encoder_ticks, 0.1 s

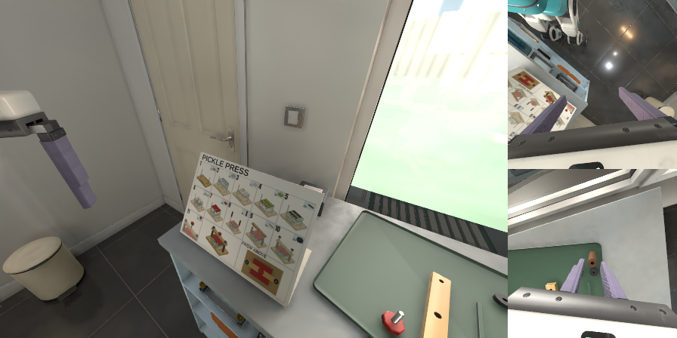R joints 95 74 -91 43 -92 93 27, 405 -702 121, 0 0 -100, -84 -54 0, 40. L joints 148 66 -116 104 -61 111 -124, 361 356 331, 0 0 -100, -29 96 0, 128. Torso joints 390. Base. Camera 160 3 524, 86 3 -51, 3 -100 0
3127,2885,1009,2539,1006,3108,2356,40,3728,2793,731,3234,1353,3311,635,128,390,0,0,2048

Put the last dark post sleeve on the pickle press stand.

3124,2886,1009,2543,1008,3105,2355,40,3728,2793,731,3234,1353,3311,635,128,390,0,0,2048
